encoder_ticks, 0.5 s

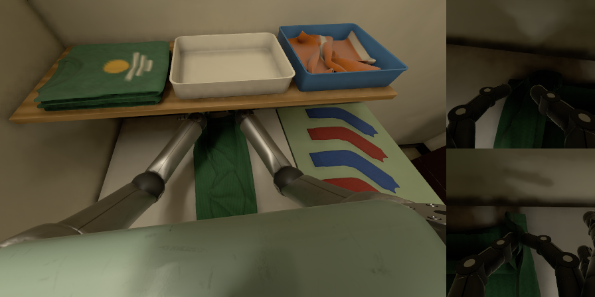R joints 29 3 -24 79 13 -73 97, 732 -137 841, 58 -7 -82, 4 -99 11, 0, tips 0 -10 146, 23 78 145, 0 8 147, -23 78 145. L joints 34 -1 -37 72 27 -75 101, 725 61 841, 57 11 -82, 6 -99 -9, 22, tips 0 21 145, 23 -103 129, 0 -19 147, -23 -102 130. Torso joints 746. Base. Head -6 59. Camera 123 -8 1457, 51 -6 -86, -11 -99 0
2374,2082,1774,2950,2194,1216,3148,0,0,-10,146,23,78,145,0,8,147,-23,78,145,2433,2031,1624,2872,2353,1197,3201,22,0,21,145,23,-103,129,0,-19,147,-23,-102,130,746,0,0,2048,1976,2717

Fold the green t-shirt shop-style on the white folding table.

2381,2074,1758,2929,2204,1227,3154,0,0,25,122,23,77,145,0,-40,108,-23,78,145,2387,2072,1657,2967,2338,1154,3161,22,0,21,145,23,-103,129,0,-20,147,-23,-102,129,746,0,0,2048,1976,2717
